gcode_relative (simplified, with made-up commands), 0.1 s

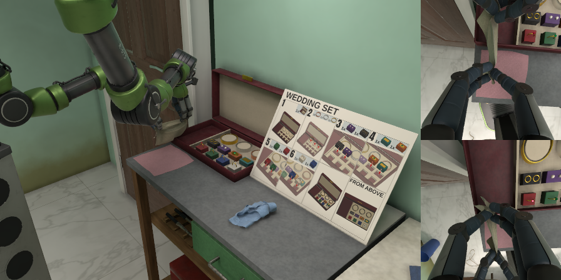R 637 -36 916, 14 -5 -99, -36 -93 0, 0, tips 0 -6 146, 12 6 147, -12 5 148. L 536 4 916, 38 -15 -91, -36 -93 0, 0, tips 0 7 147, 12 -5 148, -12 -6 147. Camera -424 -798 1514, 75 46 -47, 51 -86 -4

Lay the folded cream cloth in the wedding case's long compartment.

T1 G91 G1 X7.5 Y-3.2 Z0.5 A-0.5 B-0.4 C0.1 S0.0
T2 G91 G1 X8.3 Y-3.3 Z0.3 A-0.3 B-0.8 C0.0 S0.0
